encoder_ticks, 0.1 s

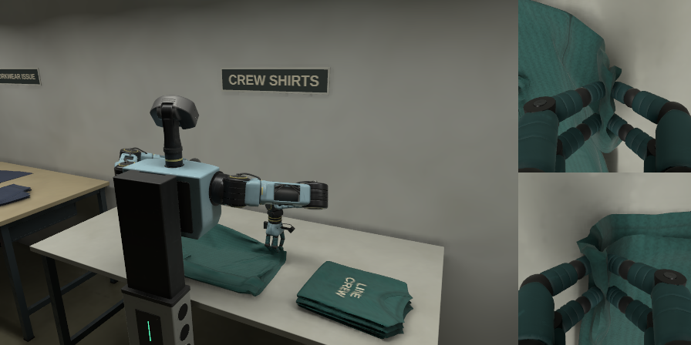R joints 79 62 -107 115 72 -68 -119, 395 -247 48, 0 0 -100, -100 8 0, 1, tips 18 -11 129, 19 6 127, -19 8 128, -19 -8 128. L joints 90 47 -103 96 -91 78 37, 493 209 137, -1 0 -100, 98 -22 -1, 0, tips 18 11 128, 19 -6 127, -19 -8 128, -19 8 128. Torso joints 742. Base. Camera -981 -782 865, 87 39 -30, 40 -92 -2
2942,2754,829,3355,2872,1276,699,1,18,-11,129,19,6,127,-19,8,128,-19,-8,128,3078,2579,877,3145,1013,2933,2469,0,18,11,128,19,-6,127,-19,-8,128,-19,8,128,742,0,0,2048

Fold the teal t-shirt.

2942,2746,832,3343,2878,1275,694,0,18,10,117,19,-22,108,-19,-21,108,-19,21,108,3078,2581,877,3147,1012,2933,2471,0,18,-8,118,19,21,108,-19,22,108,-19,-22,108,742,-4,0,2048
